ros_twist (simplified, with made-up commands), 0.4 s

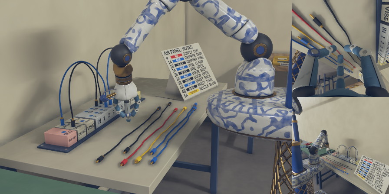R 513 146 118, 5 -29 -96, 36 -89 29, 24, tips 0 -20 146, 17 10 146, -17 10 147. Base. Camera 110 1279 530, 27 -92 -27, -96 -27 -3

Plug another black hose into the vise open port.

twist: {linear: {x: 0.028, y: 0.055, z: 0.000}, angular: {x: 0.56, y: 0.26, z: -0.27}}
gripper: {position: 0.024}
thumb: {thumb_x: 0.000, thumb_y: 0.000, thumb_z: 0.000}
index: {index_x: 0.000, index_y: 0.000, index_z: 0.000}
middle: {middle_x: 0.000, middle_y: 0.000, middle_z: 0.000}
cmd_vel: {linear: {x: 0.000, y: 0.000}, angular: {z: 0.000}}
